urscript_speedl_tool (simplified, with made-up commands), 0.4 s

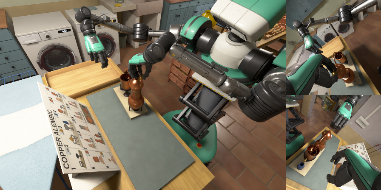R -185 444 628, 2 100 -1, 52 -2 -85, 40, tips 15 20 124, 24 74 126, 7 74 125, -10 40 66, -22 39 60. L 18 411 500, 1 100 0, 66 -1 -75, 11, tips 15 -34 124, 21 -60 125, 4 -61 125, -13 -55 122, -28 -57 109. Camera 694, 4 73 68, 100 -5 0

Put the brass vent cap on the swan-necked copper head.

right: speedl(in_tool([0.000, 0.000, 0.000, 0.00, 0.00, 0.00]), a=5)
right: rq_move(148)
right: set_thumb([0.000, 0.000, 0.000])
right: set_index([0.000, 0.000, 0.000])
right: set_middle([0.000, 0.000, 0.000])
right: set_ring([0.000, 0.000, 0.000])
right: set_little([0.000, 0.000, 0.000])
left: speedl(in_tool([-0.001, -0.061, 0.018, -0.01, 0.02, 0.02]), a=5)
left: rq_move(255)
left: set_thumb([0.000, 0.000, 0.000])
left: set_index([0.000, 0.000, 0.000])
left: set_middle([0.000, 0.000, 0.000])
left: set_ring([0.000, 0.000, 0.000])
left: set_little([0.000, 0.000, 0.000])
